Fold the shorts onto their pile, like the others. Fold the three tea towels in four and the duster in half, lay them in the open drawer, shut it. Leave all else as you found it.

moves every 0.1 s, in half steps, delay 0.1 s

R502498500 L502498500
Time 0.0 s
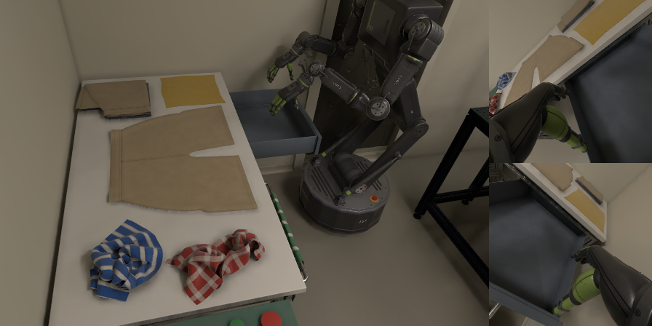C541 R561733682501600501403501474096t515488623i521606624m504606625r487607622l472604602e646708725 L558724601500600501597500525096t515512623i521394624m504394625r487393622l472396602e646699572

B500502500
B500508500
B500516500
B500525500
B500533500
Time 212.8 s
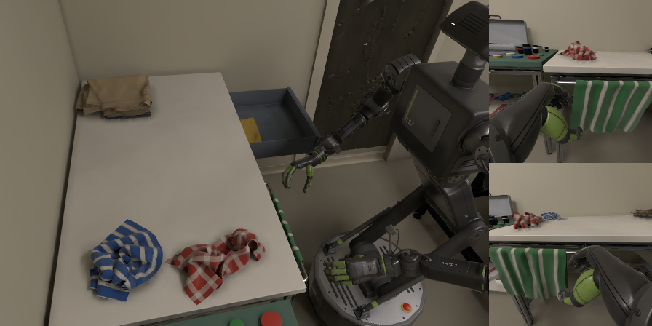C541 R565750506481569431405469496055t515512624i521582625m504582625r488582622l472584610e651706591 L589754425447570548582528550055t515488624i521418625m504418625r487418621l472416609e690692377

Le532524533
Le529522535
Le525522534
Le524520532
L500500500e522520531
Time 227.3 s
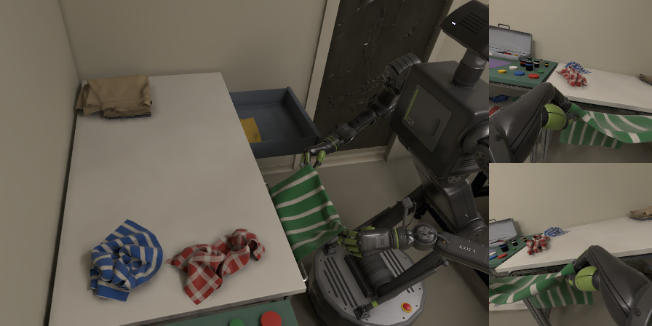C541 R572724498478558422404473506000t514545624i522551626m504550626r487547622l472549610e658706589 L590723432440558555578527556000t514459625i522452625m505452625r487453622l472451609e703692382

R500470502e504462499 L500470502e503466507
R500482502e503472496 L500482502e503476507
Re500488498 L500492500
R500498500
hold
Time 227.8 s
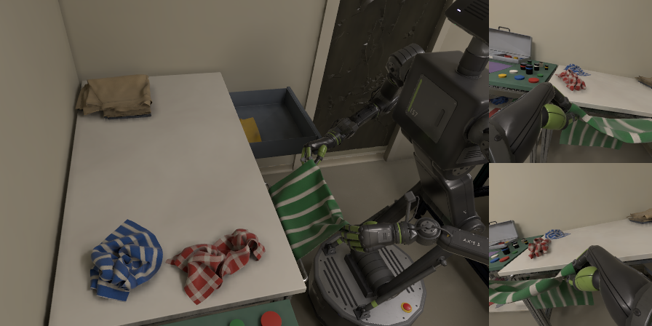C541 R572719498479558422404473506000t514545624i522551626m504550626r487547622l472549610e659698588 L590718432440558555578527556000t514459625i522452625m505452625r487453622l472451609e703684383

hold
hold
hold
hold
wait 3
R490484499500500498500 L490484497
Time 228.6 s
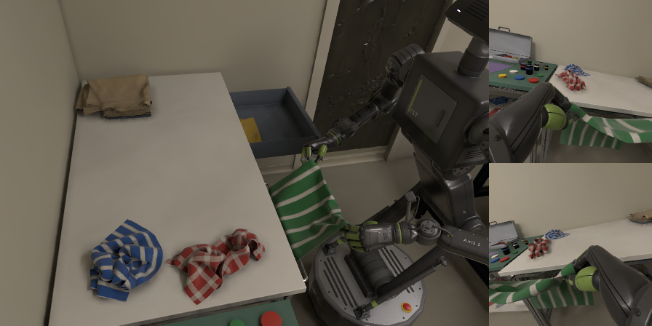C541 R572719498478558422404473506000t514545624i522551626m504550626r487547622l472549610e659698589 L590717432440558555578527556000t514459625i522452625m505452625r487453622l472451609e703684383

R479468495 L479468493500500498500
R469450493501500496500 L469450489501500496500
R461436492 L462436486501500496500
R459430492503500496500 L460430486501500496500
R461430492503500494500 L462428486501500494500
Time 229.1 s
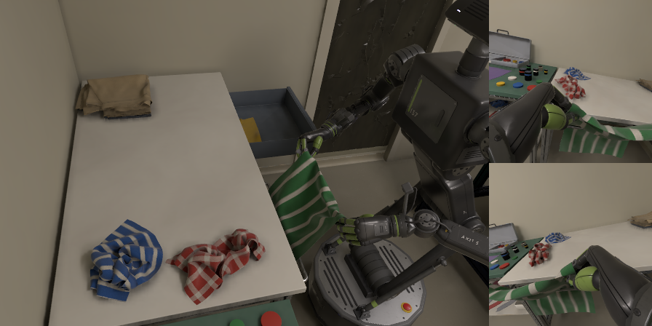C541 R565707496480559422403475506000t514545624i522551626m504550626r487547622l472549610e648698590 L583705429442559555579525556000t514459625i522452625m505452625r487453622l472451609e694679375

R463430492 L465428489
R463428492500498498500 L465428489501500496500e454462471
R463426492500500498500 L463426489e453464475
R463428492501500496500 L464426487502500498500e456470481
R463426490 L464426487e455474487
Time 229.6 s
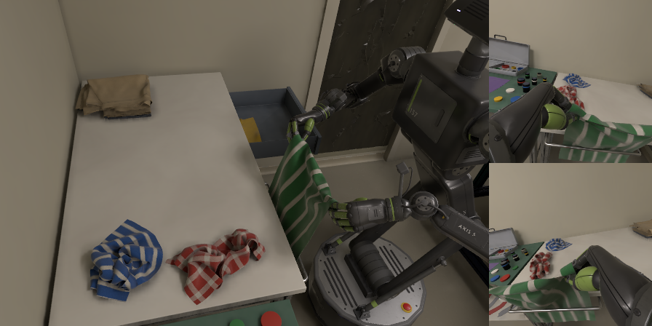C541 R554687494482561423403478506000t514545624i522551626m504550626r487547622l472549610e626696589 L572686426444561556580522556000t514459625i522452625m505452625r487453622l472451609e680669366

R465426491500500498500 L463426489500500498500e455476489
R469424493 L467424489500500498500e457476492
R473424494502500498500 L473424492e458478494
R478422497 L481422493500498498500e460478494
R486422498 L486420496e462474494
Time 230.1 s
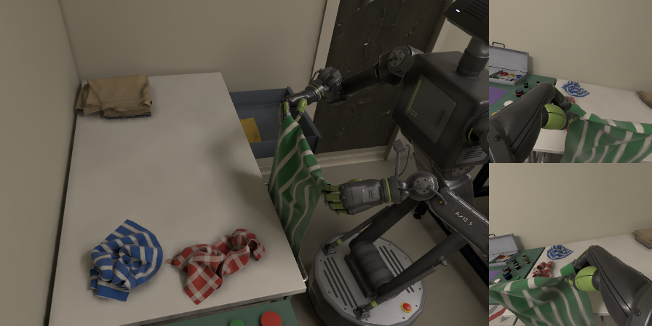C541 R545667491483562423402480505000t514545624i522551626m504550626r487547622l472549610e604690583 L563666423445562557580520556000t514459624i522452625m505452625r487453622l472451609e669662363

R492422499 L492418497e466472495
R494422499 L494420497502500500500
R494420501 L494418499
R494418501 L496418499
R496418501 L498416500
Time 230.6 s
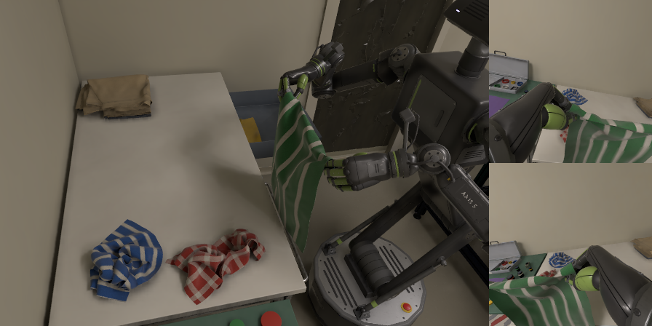C541 R541644491483562423402480506000t514545624i522551626m504550626r487547622l472549610e586677576 L560642422446562557580519557000t514458624i522452625m505452625r487453622l472451609e657654362

R500420500 L498418500
R502434500 L500432500
R502452502 L502452500
R502474502 L502474502
L504490503
